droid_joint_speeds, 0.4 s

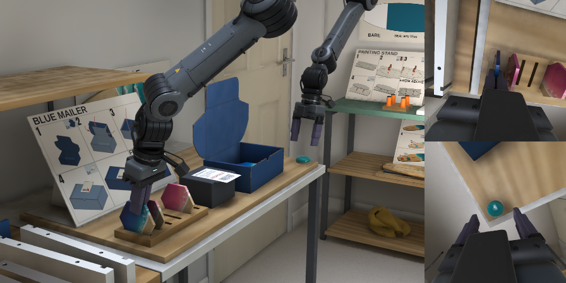R joints -25 46 -48 99 -7 -35 13, 116 -234 94, 12 17 -98, 82 -58 0, 78. L joints 14 41 -29 46 -40 -16 34, 424 496 101, 24 -8 -97, -31 -95 0, 7. Torso joints 756. Base. Camera -62 1681 589, 24 -94 -25, -97 -25 -1

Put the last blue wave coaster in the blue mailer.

[0.00, 0.01, 0.00, 0.01, 0.00, 0.00, 0.00, 0.17, -0.35, 0.44, 0.24, 1.02, -0.36, -0.22, 0.66, 1.00, -0.001, 0.000, 0.000, 0.000]
